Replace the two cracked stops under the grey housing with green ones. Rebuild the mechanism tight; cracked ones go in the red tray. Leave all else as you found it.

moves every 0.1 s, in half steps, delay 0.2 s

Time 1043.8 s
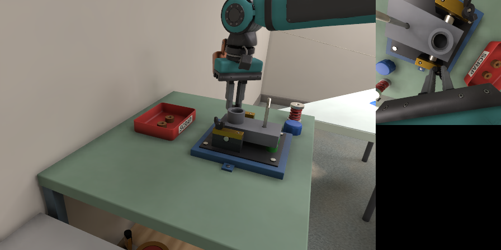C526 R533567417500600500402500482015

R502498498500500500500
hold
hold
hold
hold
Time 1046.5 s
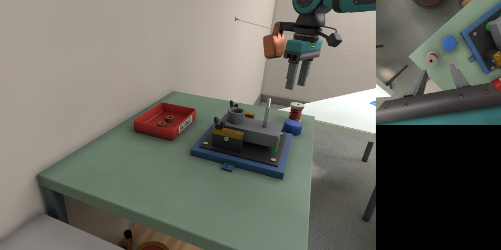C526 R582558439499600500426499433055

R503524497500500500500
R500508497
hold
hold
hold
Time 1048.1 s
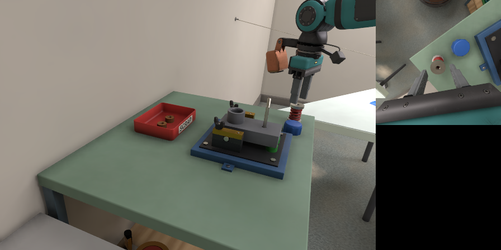C526 R585567440500600500430500429055

R501558499
R500564497
R500562497
R500548497
R503532497
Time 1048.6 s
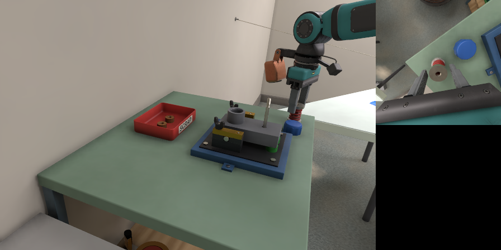C526 R585578440500600500430500429055

R501516499
hold
hold
R500498497500500500472
hold
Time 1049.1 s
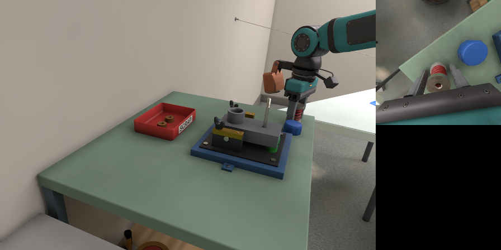C526 R586584440500600500430500429055

hold
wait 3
R500482497
R497464494500498500500
R485432479500496500500
R468406456500490500500
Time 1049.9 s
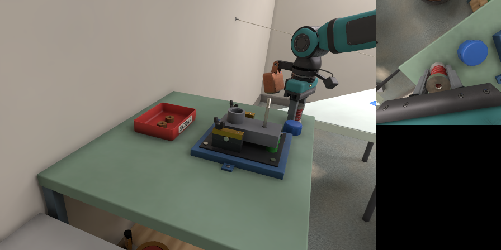C526 R585583440500600500430500429039

R443384427500484500500
R425378403500478500500
R414376389500476500500
R409378383500476500500
R408384382500474500500
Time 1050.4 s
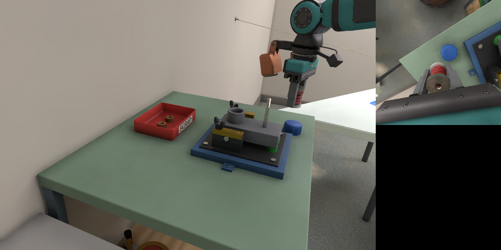C526 R578565431500600500435500424039

R407396382498474501500
R410436384498474501500
R416480390498476501500
R430516409498480501500
R448528435498486501500
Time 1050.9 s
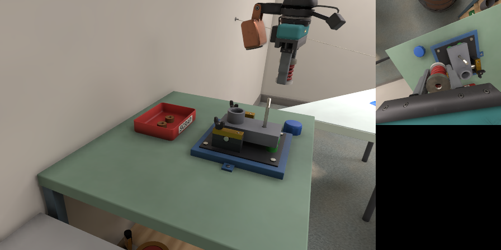C526 R559543407500600500451501413039

R471524463
hold
hold
hold
hold
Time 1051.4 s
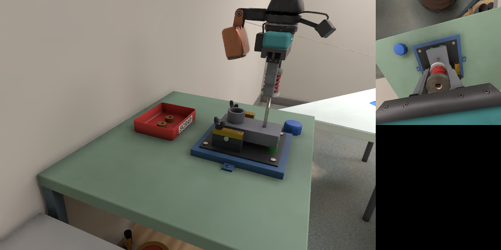C526 R548547394500600500459500409039

hold
hold
hold
R503498501
hold
hold
R502496499
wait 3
R502500499
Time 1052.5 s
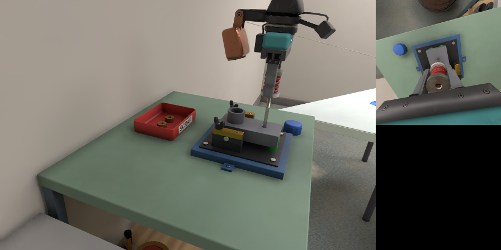C526 R548547394500600500459500409039

R502504499
R502508499
R501510497
R501510497
R502512499
R504512498
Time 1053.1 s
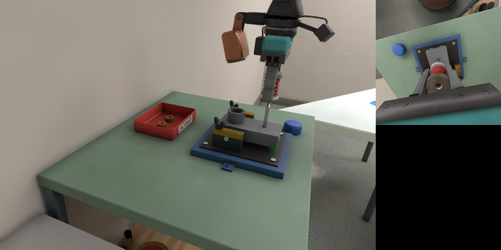C526 R548549394500600500459500409039

hold
R502504499
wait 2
R502506499
R502516499
R502534499
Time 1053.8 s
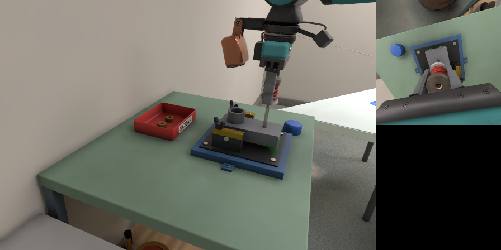C526 R548551394500600500459500409039

R502548499
R501554497
R502554499
R502546499
R502536499
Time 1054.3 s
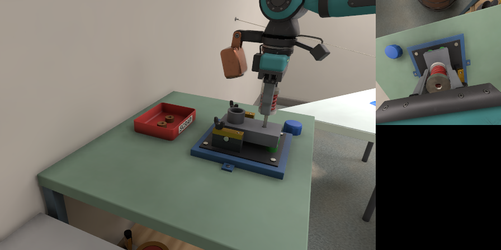C526 R548559394500600500459500409039

R502524499
R502514499
R502506499
hold
hold
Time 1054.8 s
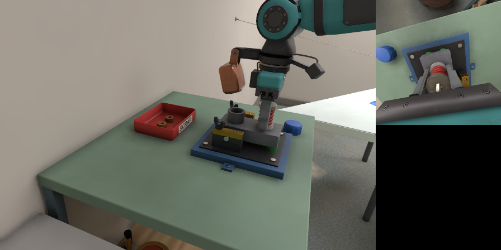C526 R548567394500600500459500409039

R502498499500500500516
hold
hold
hold
R501498497
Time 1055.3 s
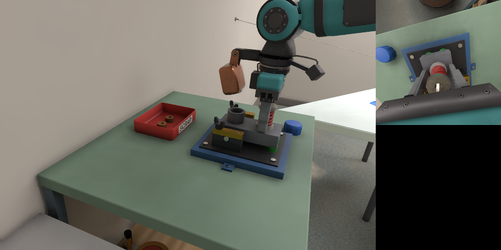C526 R548567394500600500459500409055

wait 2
R502498499
R502496499
R502482499
R502462499
R502428499
R503400501500498500500
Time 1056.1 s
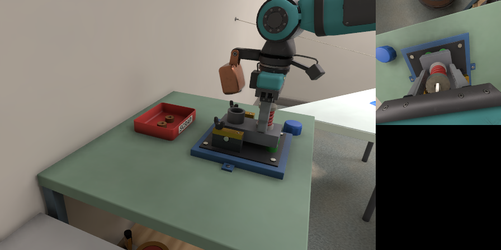C526 R548566394500600500459500409055

R506384504500492500500
R513384510500482500511
R528410525500458500500
R547440542500434500500
R561476558500410500500
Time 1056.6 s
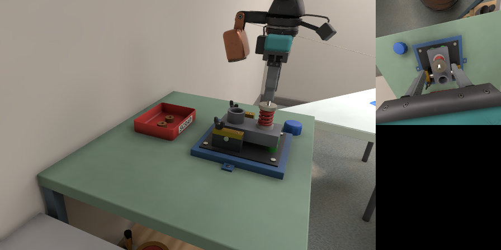C526 R550544395500600500468500405066

R570500565500398500500
R572536568502392500500
R573570567502392500500
R574600569502392500500
R572616566500392500500
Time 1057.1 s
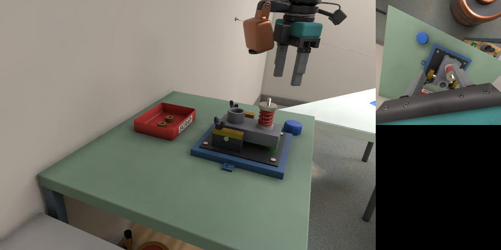C526 R563546409500600500538500407066

R568618562501398498500
R560612553501412498500
R543590537502438499500
R525562519500464500500
R508532507
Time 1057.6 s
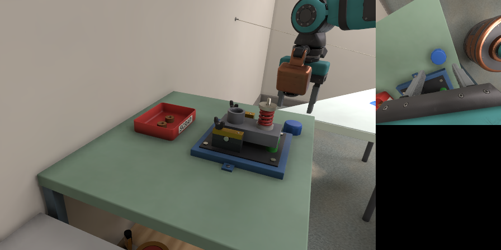C526 R576568420500600500586500449066

R503512501
hold
hold
hold
hold
hold
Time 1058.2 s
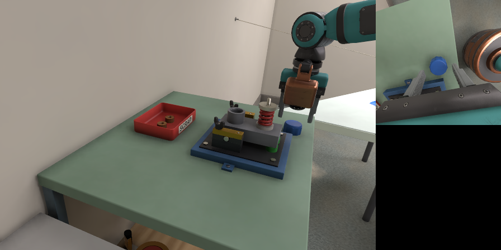C526 R578574422500600500591500458066

hold
R500496496
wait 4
R500508500
R502520499
R502536499
R501546497
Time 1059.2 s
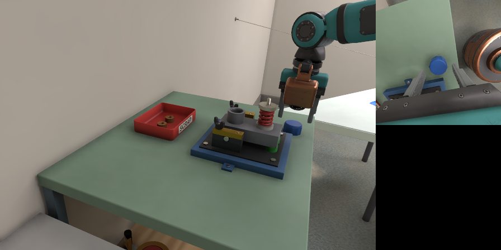C526 R578575422500600500591500458066

R501542497
R499530498
R501514497
hold
hold
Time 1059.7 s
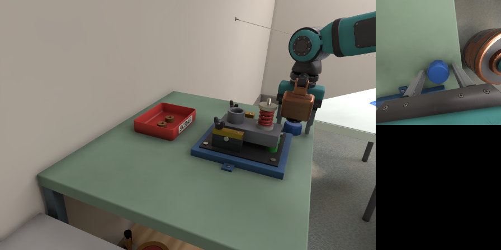C526 R578583422500600500591500458066

R502498499502500499470
hold
hold
hold
hold
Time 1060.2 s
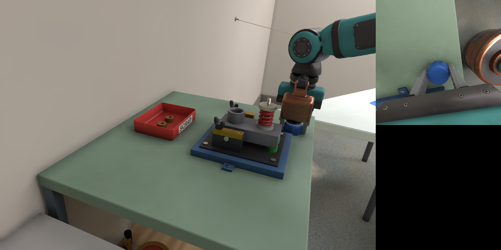C526 R578584422500600500591500458049

hold
R499482498
R499464498
R501430497
R499406494500496500500
R485386481500480500500
R464378464500458500500
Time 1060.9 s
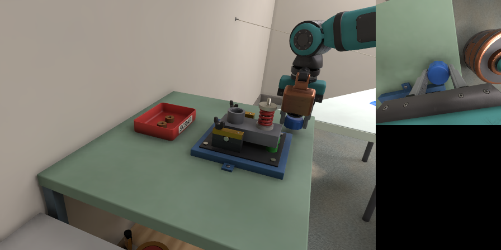C526 R578575422500600500591500458049

R437376438500428500500
R416376417500402500500
R400382400500386500500
R397396396500380500500
R405440403498388500500
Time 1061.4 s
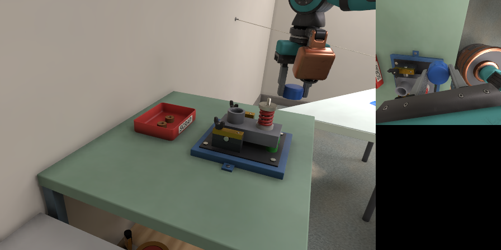C526 R567552412500600501600500500049

R417486417498404499500
R443522443497434501500
R467532467499462502500
R490524487
hold
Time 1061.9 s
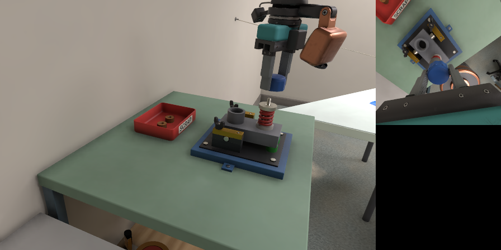C526 R549545394500600500575500566049

hold
R501498499500500500500
hold
hold
hold
R501500501
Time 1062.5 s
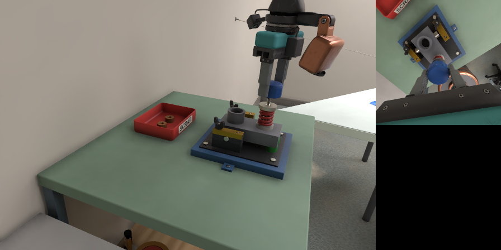C526 R548547393500600500573500568049

R501502501
R501508501
R503510500
R501512499
R501512499
R501512499
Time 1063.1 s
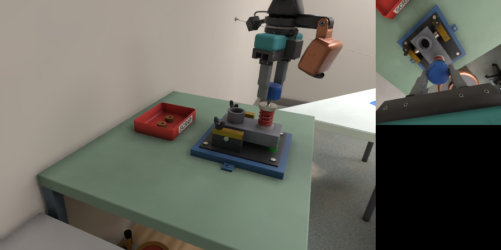C526 R548549394500600500574500568049

R503512500
R501512499
R501508499
hold
hold
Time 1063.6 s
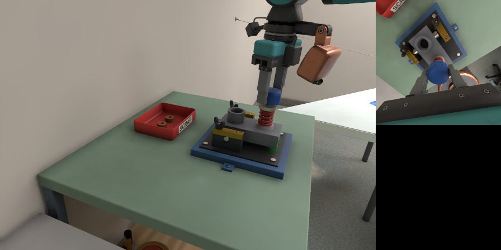C526 R548551394500600500574500568049

R501500499500544500500
R501500499500586500500
R501500498500622500500
R501500498500632500500
R501500498500636500500
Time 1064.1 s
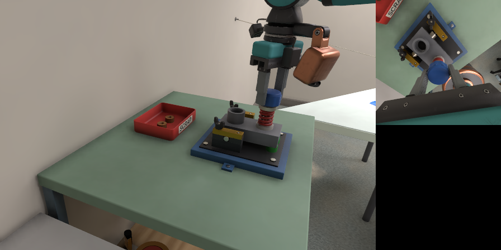C526 R548552394500600500585500553049

R500500498500636500500
R500500498500636500500
R500500498500636500500
R499500498500636500500
R499500498500634500500
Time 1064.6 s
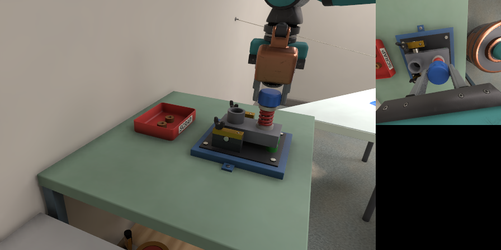C526 R549552394500600500592500460049

R500500497500634500500
R501500498500634500500
R501500498500636500500
R500500498500636500500
R500500498500636500500
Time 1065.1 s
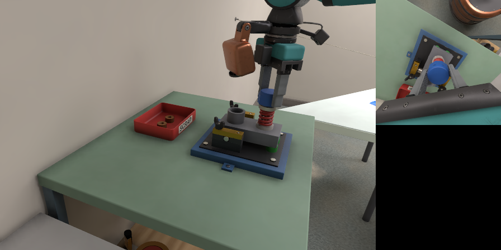C526 R549552394500600500509500400049

R500500498500636500500
R499500498500636500500
R499500498500636500500
R499500499500634500500
R500500500500634500500
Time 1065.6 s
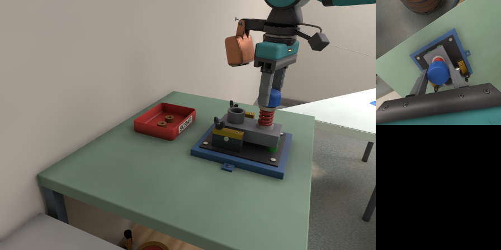C526 R549552394500600500422500438049

R500500500500634500500
R500500500500636500500
R500498500500636500500
R500498498500636500500
R499498498500636500500
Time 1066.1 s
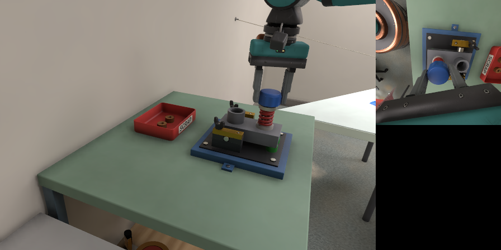C526 R548552394500600500404500529049

R500498500500636500500
R501498499500636500500
R501498498500634500500
R501498498500634500500
R500498498500628500500
